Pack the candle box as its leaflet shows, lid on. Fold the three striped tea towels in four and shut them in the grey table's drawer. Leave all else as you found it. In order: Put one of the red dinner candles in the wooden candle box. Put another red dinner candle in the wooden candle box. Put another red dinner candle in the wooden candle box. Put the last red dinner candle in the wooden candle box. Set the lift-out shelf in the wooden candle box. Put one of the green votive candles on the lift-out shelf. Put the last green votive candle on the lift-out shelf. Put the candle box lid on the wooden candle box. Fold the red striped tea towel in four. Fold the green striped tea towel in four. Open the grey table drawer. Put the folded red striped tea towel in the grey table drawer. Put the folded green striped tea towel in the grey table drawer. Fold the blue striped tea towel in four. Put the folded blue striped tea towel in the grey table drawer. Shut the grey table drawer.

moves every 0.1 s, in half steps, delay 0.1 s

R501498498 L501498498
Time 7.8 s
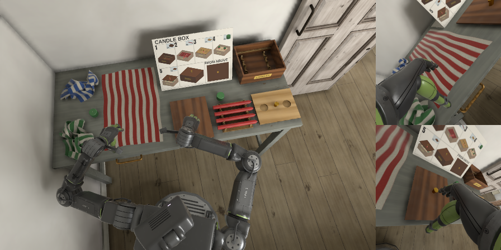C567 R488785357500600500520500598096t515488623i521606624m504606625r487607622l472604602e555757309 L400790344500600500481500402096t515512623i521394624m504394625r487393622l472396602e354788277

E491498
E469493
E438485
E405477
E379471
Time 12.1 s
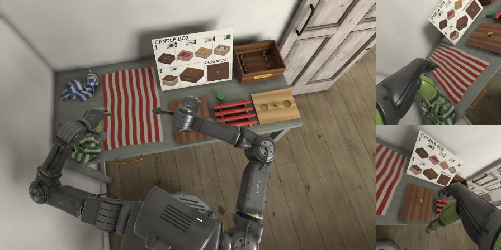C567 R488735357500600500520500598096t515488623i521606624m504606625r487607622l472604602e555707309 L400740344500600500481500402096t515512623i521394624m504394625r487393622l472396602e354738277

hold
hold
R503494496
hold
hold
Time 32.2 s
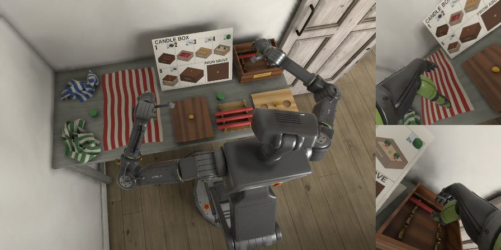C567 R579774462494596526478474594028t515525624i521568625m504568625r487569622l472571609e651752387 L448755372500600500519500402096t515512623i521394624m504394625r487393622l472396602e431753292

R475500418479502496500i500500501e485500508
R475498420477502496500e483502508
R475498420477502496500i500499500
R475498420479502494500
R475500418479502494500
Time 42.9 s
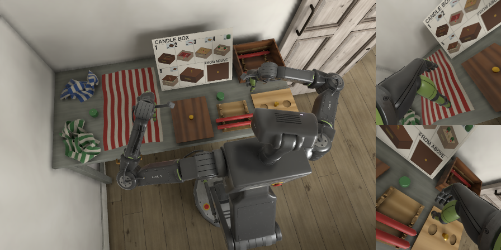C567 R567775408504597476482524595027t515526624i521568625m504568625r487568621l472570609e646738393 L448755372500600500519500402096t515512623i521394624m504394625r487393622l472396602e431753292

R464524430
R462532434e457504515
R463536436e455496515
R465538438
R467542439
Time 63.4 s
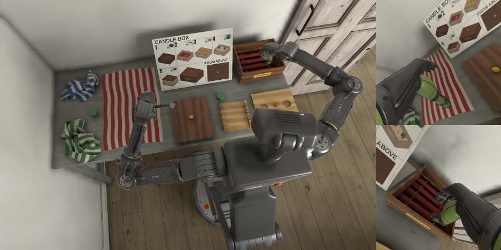C567 R594775451499600500469499595036t515522624i521573625m504572625r488573621l472575610e664731382 L448755372500600500519500402096t515512623i521394624m504394625r487393622l472396602e431753292

R531500416496498498500
R531500416496498498500t500497500i500502500m500502500r500502500
R529504416
R527508416496498500500m500501500
R527512415
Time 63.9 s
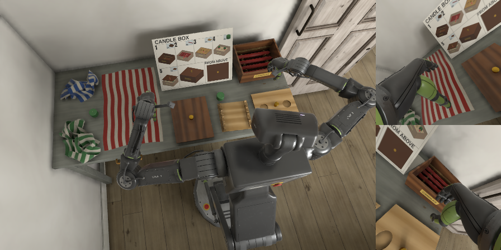C567 R602777428500600498467502594042t515518624i521575625m504575625r488576621l472577610e678732368 L448755372500600500519500402096t515512623i521394624m504394625r487393622l472396602e430753292

R525516417
R525520417
R523522419
R520530429
R516540444
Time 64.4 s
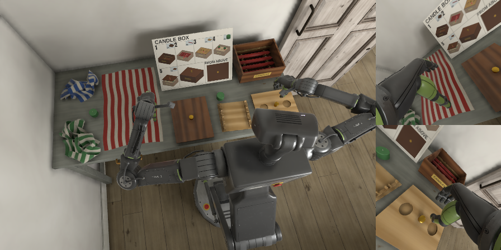C567 R609783406500600498467502594042t515518624i521575625m504575625r488576621l472577610e687733352 L448755372500600500519500402096t515512623i521394624m504394625r487393622l472396602e430753292

R508550467
R504556485
R502544496
R500526500
R500512500
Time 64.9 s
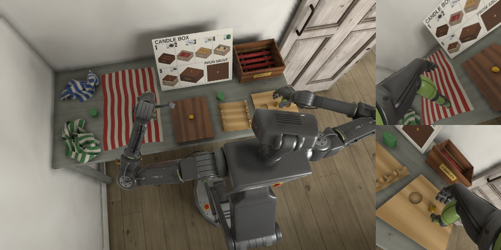C567 R610795401500600497467503594042t515518624i521575625m504575625r488576621l472577610e688735349 L448755372500600500519500402096t515512623i521394624m504394625r487393622l472396602e430753292

hold
hold
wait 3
R500498502
hold
hold
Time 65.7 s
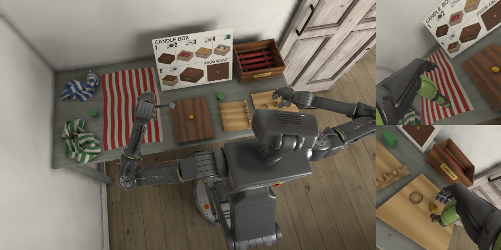C567 R610796402500600497467503594042t515518624i521575625m504575625r488576621l472577610e688735349 L448755372500600500519500402096t515512623i521394624m504394625r487393622l472396602e430753292

hold
R500504500t500501500r500499500
R500508500t500500501r500498500l500499500
R502516502t500506500i500497500m500499500
R502524502t500503500m500497500r500497500l500497500
R500526500t501508499i500495500
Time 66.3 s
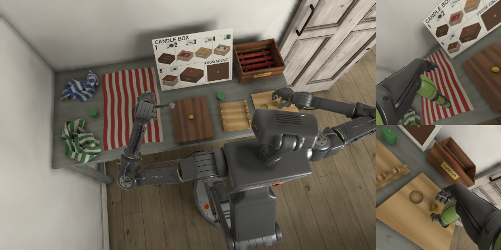C567 R610799402501600497467503594037t515522624i521573625m504574625r488574621l472576610e688736350 L448755372500600500519500402096t515512623i521394624m504394625r487393622l472396602e430753292

R500526500t500501500i500498500m500497500
R502518502t500505500i500497500m500499500
R502510502t500498500i500501500m500499500
Rt500498500i500501500
hold
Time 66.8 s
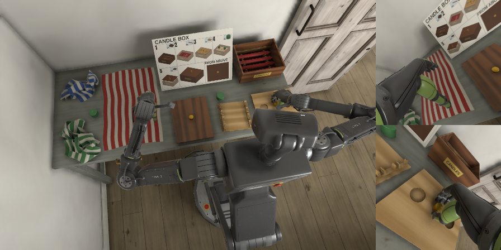C567 R610804402500600497467503594032t515524624i521570625m504572625r488572621l472574610e687737351 L448755372500600500519500402096t515512623i521394624m504394625r487393622l472396602e430753292

R500500500t500504500i500495500m500496500r500495500l500496500
R500500500t500504500i500495500
Rt500504500i500495500m500496500r500495500l500496499
Rt500503500i500495500m500496500r500495500l500495499
Rt500503500i500495500m500496500r500495500l500495500
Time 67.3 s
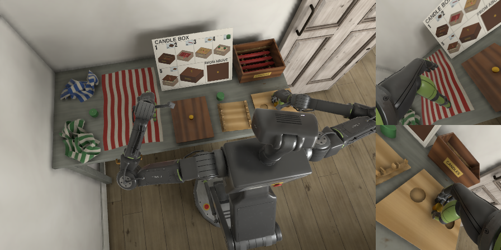C567 R610804402500600497467503594024t515527624i521566626m504567625r488566621l472569609e687738351 L448755372500600500519500402096t515512623i521394624m504394625r487393622l472396602e430753292

Rt500499500i500494500m500496500r500495500l500495500
Ri500494500m500495500r500495500l500495500
Ri500494500m500495500r500495500l500495500
Ri500494500m500495500r500495500l500495500
Ri500494499m500495500r500495500l501495500
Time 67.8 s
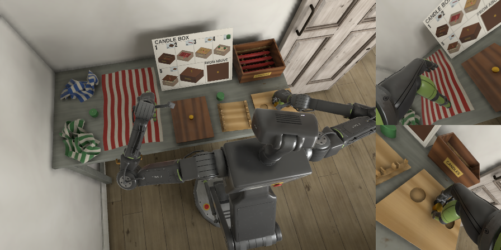C567 R610804402500600497467503594017t515526624i521557626m504559625r488558622l472561609e687738351 L448755372500600500519500402096t515512623i521394624m504394625r487393622l472396602e430753292

Ri500494499m500495500r500495500l501495500
Ri500499499m500495500r500495500l500495500
Rm500495500r500496500l500495500
Rt500506499i500496499m500499499r500496500l500495500
Rt501516496i499490497m500498498
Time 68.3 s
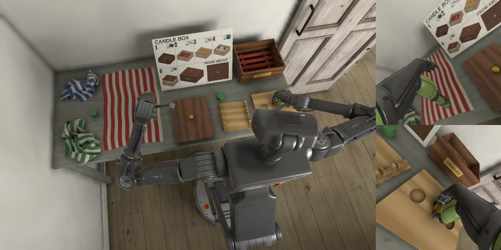C567 R610804402500600497467503594013t515526624i521555625m504554626r488551622l472553609e687738351 L448755372500600500519500402096t515512623i521394624m504394625r487393622l472396602e430753292

Rt502525492i499486495m500495497
Rt502521494i499488495
Ri499488495m501494497r500498500l500499500
Ri498487495
Rr500499500
hold
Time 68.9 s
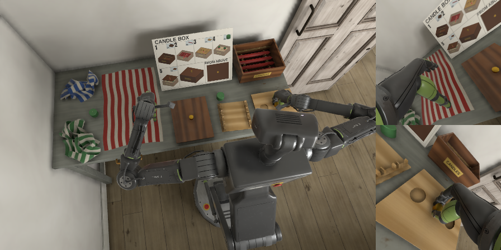C567 R610804402500600498467502594010t515529624i520554626m504554625r488548622l472550609e687738351 L448755372500600500519500402096t515512623i521394624m504394625r487393622l472396602e430753292

hold
R502492500
R502482500
R500464500
R498448500t502520494i500486494m500493497
R498436502t502523492i500484493
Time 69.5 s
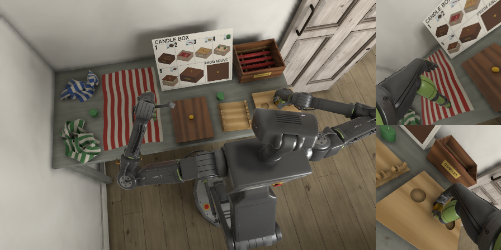C567 R610797402500600497467503594010t515530624i521554626m504555625r488548622l472550609e688736350 L448755372500600500519500402096t515512623i521394624m504394625r487393622l472396602e430753292

R497432506t502525491i499483492m500491496e502480504
R494434517t503526490i497483492
R489440529t504525491i496486494m501489494
R484446540t504524491m501488494
R479450547
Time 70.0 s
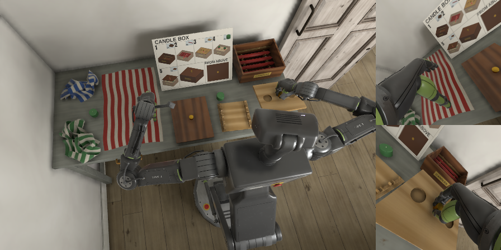C567 R608780409500600497467503594007t514532623i521553625m503556626r488548622l472550609e686732355 L448755372499600500519500402096t515512623i521394624m504394625r487393622l472396602e431753292

R479458551i498484492
R480468557
R481480561
R481490563t501521491i502488496m502493497r501496498l500499500
R481498566r501499498l500503500
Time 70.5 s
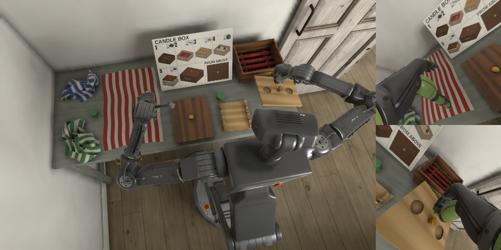C567 R602773425500600497467503594000t517540622i517549624m504545621r488547621l472550609e678731367 L448755372499600500519500402096t515512623i521394624m504394625r487393622l472396602e431753292

R481502566500498500500m500499501e466498540
R481502566t498499503i504501501m499505504r499505501e466494538
R481502566
R481500566502500502500t499501502m500504502
R487498544t500504500i501499499
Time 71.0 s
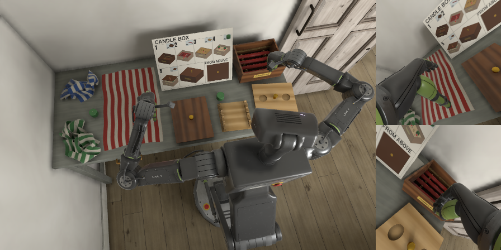C567 R596774444500600496466504594000t515539625i521551626m504550625r487551621l472553609e668731379 L448755372500600500519500402096t515512623i521394624m504394625r487393622l472396602e431753292

Rt501512496i499493497m500497498
R502498498502500500500t502522491i499488495m500494497
Rt503522489i499487494
Rt502512495i499491497m501498499
Rt501501499i499496499m501500500
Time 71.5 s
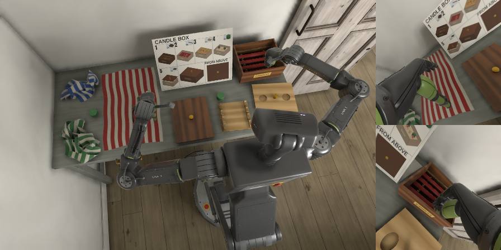C567 R595774446500600497466503594000t515545623i523551626m504548624r487551621l472553609e667731380 L448755372500600500519500402096t515512623i521394624m504394625r487393622l472396602e431753292

Rt500499500i499499500m500501501
Rt499488503i501511503m499509503r501496497l501499500
Rt500475504i502534503m500526505r503486483l505491493
Rt500458502i502544501m501545503r503484462l510482475
Rt501459498i501541497m503544499r502493454l507486459
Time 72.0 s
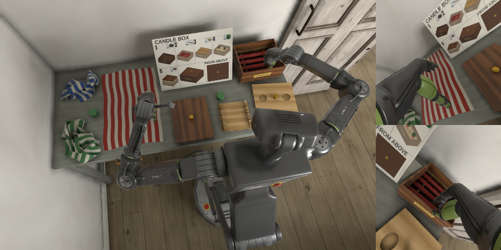C567 R595774446500600497466503594043t515518627i524578630m504575630r490536602l478542600e667731380 L448755372500600500519500402096t515512623i521394624m504394625r487393622l472396602e431753292

Rt500470496m502528497r500504466l501497461
Ri500513496m502514496
Ri500507498m501507498r499502495l499503492
Rl500501497
R504498496t501500500i500503499m500500499r500500499
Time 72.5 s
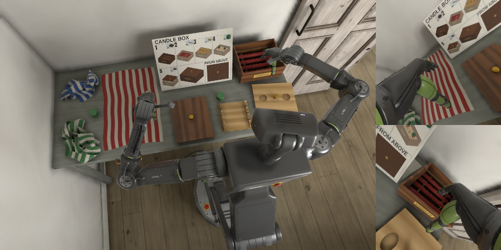C567 R595774446500600497466503594096t515489623i524604625m507606626r490539567l479539561e667731380 L448755372500600500519500402096t515512623i521394624m504394625r487393622l472396602e431753292

R505500489m500499500l500500499
R510502479500504500500t500505501i500496501m500495500
R517506468502506500500t500507502i500499501m500498501
R523508457502506500500t500513503i500497501m500495501r500501498l500500499
R526510449502506500500t500505500i500499499m500496500r500501500l501500500
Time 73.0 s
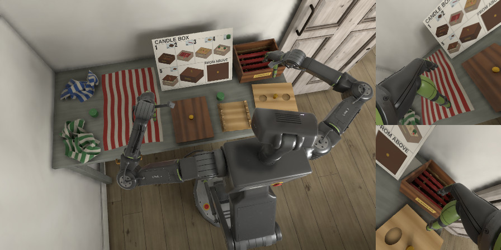C567 R599775439500600498469502595090t515496625i524601626m507602626r490540566l479539559e671731375 L448755372500600500519500402096t515512623i521394624m504394625r487393622l472396602e431753292

R528512445500508500500t500509499i500490499m500490499l501500500
R530512444500508500500i500492499m500490499l500500501
R528512445502508500500t500508499i500495498m500489499
R526512445502508500500t500504500i500492499m500489500
R526516449500506500500t500511500i500488500m500488500
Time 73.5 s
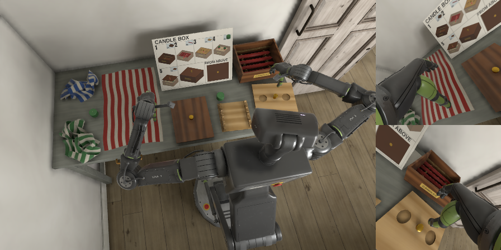C567 R606779424500600500477500597066t515507624i523589625m507587625r490541566l479539560e680733364 L448755372500600500519500402096t515512623i521394624m504394625r487393622l472396602e431753292

R523524453500506500500t500505500i500488500m500494500
R518534460t500511500i500488500m500489500
R515544470t500509500i500495500m500495500
R510548479t500509500i500495500m500495500
R505546487t500503500i500496500m500496500
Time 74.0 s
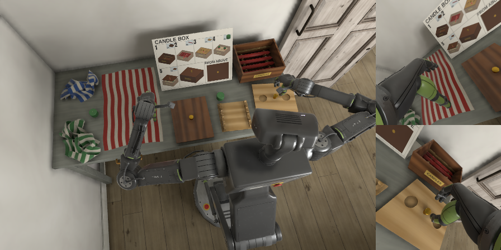C567 R611790415500600500479500598038t515521624i523574625m506575625r490541566l479539560e685735356 L448755372500600500519500402096t515512623i521394624m504394625r487393622l472396602e431753292

R503538494i500499500m500499500
R502524498t500508498i500496499m500495499r500500498l500500498
R502512500t499500500i501500500m499500500r500499500l500500499
Rt500507498i500496499m500496499r500500499l500500499
Rt500497501i500501501m500501501r500500501l500500501
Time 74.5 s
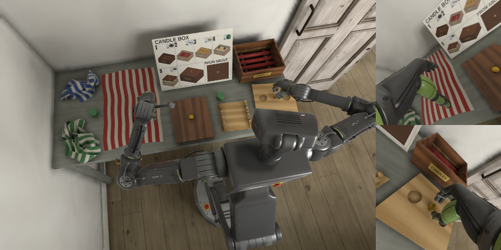C567 R611796414500600500479500598028t515526623i524569625m506570624r490540565l478539559e685737356 L448755372500600500519500402096t515512623i521394624m504394625r487393622l472396602e431753292

R500498498t501505500i499498500m500497500r500500499l501500500
Rt500497501i500501501m500501501r500500501l500500501
R500500500
R500504500
R500510500502500502500m501500500
R500516500506500501500m500499500
R502522500506500501500i500499500
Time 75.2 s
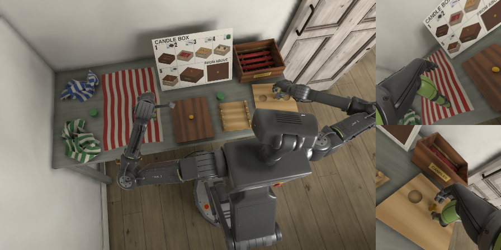C567 R611798414500600501479499598031t515524624i524570626m507570625r490540566l478539560e685737356 L448755372500600500519500402096t515512623i521394624m504394625r487393622l472396602e431753292

R500524500506500501500
R500518500
R500512498504500502500
R502506500
hold
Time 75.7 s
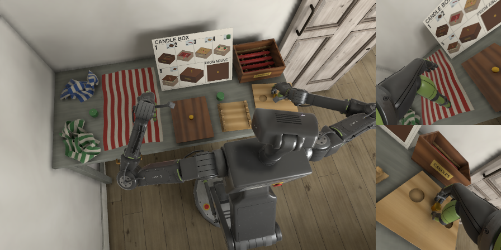C567 R611803415499600506479494598031t515524624i524569626m506569625r490540566l478539560e685739355 L448755372500600500519500402096t515512623i521394624m504394625r487393622l472396602e431753292

hold
R500498498t500505500i500493500m500495500
hold
Ri500493500m500495500
Rt500504500i500493500m500495500
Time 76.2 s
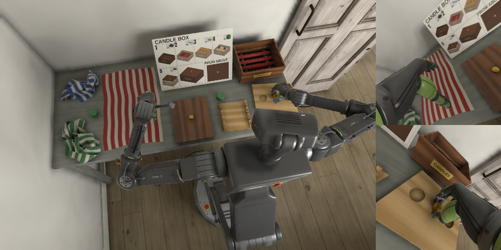C567 R611803415499600506479494598020t515528624i524563626m506565625r490540566l478539560e685739355 L448755372500600500519500402096t515512623i521394624m504394625r487393622l472396602e431753292

Rt500504500i500493500m500495500
Rt500504500i500493499m500495500
Rt500499500i500498499m500494500
Rm500495500
hold
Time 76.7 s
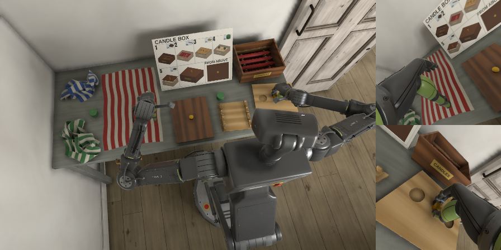C567 R611803415499600506479494598014t515529625i524558626m506557626r490540566l478539560e685739355 L448755372500600500519500402096t515512623i521394624m504394625r487393622l472396602e431753292

Rt501509498i499495499m500498498r500500499l501500499
Rt501515496i499493498m500497497r500500497l501500497
Rt501515496i498492498m500496497
Rr500500497l501500497
Rt501512497m499495498r500500497l501500497
hold
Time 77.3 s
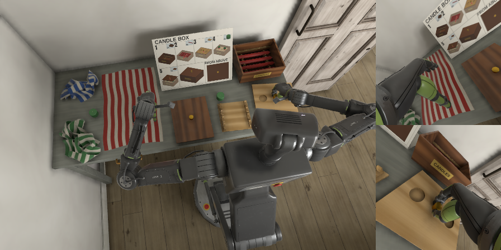C567 R611803414499600506479494598011t515531624i524557626m507557625r491540563l479539556e685739355 L448755372500600500519500402096t515512623i521394624m504394625r487393622l472396602e431753292

Rr500500497l500500498
Rm500495498r499500497l500500498
hold
Rr500501498l500501498
hold
R500496500
R500494500r499501499l500501499
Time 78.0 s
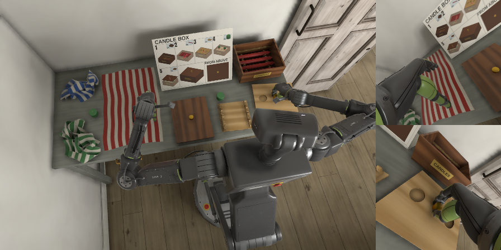C567 R611803415499600506479494598011t515531624i524557626m506557625r491541558l479540552e685739355 L448755372500600500519500402096t515512623i521394624m504394625r487393622l472396602e431753292

R500490500
R500486498
R502484498i499492497r500501499l500501499
R502484500t501513496
R500486500t501515495i498491496m500494497r500501499
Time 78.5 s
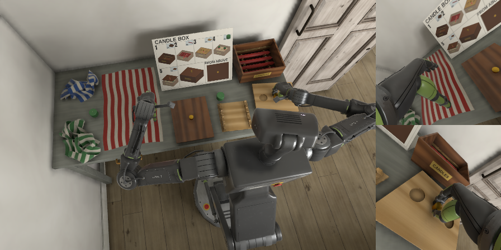C567 R611801415499600506479494598010t515531624i524557626m506557625r490542557l478542551e685738355 L448755372500600500519500402096t515512623i521394624m504394625r487393622l472396602e431753292

R500490498t502517495m500493497r500501499
Ri498491497
R500496500
hold
hold
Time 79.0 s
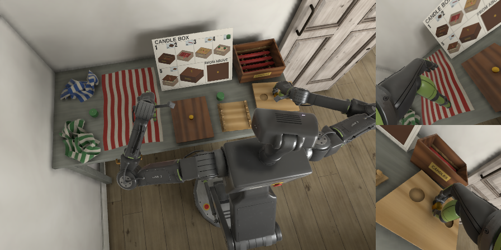C567 R611799415499600506479494598010t515532624i524557626m507557625r490543556l478542551e685738355 L448755372500600500519500402096t515512623i521394624m504394625r487393622l472396602e431753292

R500490498
R500484498
R500472498
R502460498
R502450500
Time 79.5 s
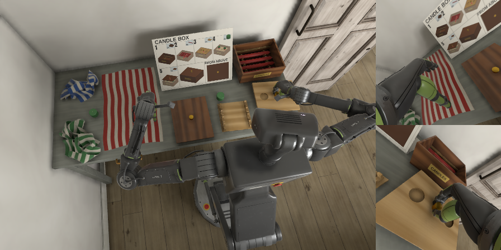C567 R611795415498600506479494598010t515532624i524557626m507557625r490543556l478542551e686737354 L448755372500600500519500402096t515512623i521394624m504394625r487393622l472396602e431753292

R500446500
R500444498
R500444500
R500444500e500482504
R500444500e498482504
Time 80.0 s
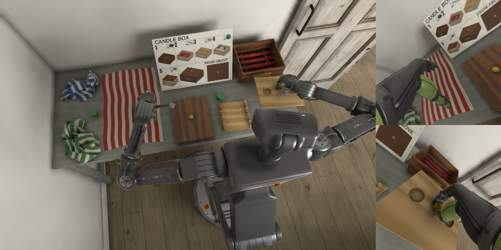C567 R611781415498600506479494598010t515532624i524557626m507557625r490543556l478542551e686733353 L448755372500600500519500402096t515512623i521394624m504394625r487393622l472396602e431753292

R497452506e495488509
R494460515500498500500e492492515
R487474528498494498500t503516495i497490496m499492496e485494526
R482486538498492498500e482494534
R479492545500492500500
